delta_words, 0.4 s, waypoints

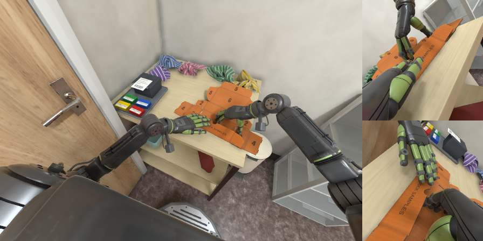R 218 519 377, -1 100 1, -86 -1 51, 91, tips 16 -5 125, 21 98 126, 3 103 124, -12 101 121, -28 99 105. L 45 549 354, 27 95 15, -86 31 -40, 30, tips 56 -104 74, 27 -143 97, 4 -155 100, -18 -147 95, -40 -123 85. Base. Camera 1335, 0 78 63, 100 0 0

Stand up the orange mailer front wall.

R right 2 up 18 tipnear 1 tipright 1 close 7t499506501i500498500m501497501r500498500l500500500 L right 1 down 12 away 3 tipnear 2 tipleft 2 close 1t500500499i500500500m495502499r501507507 B500500500
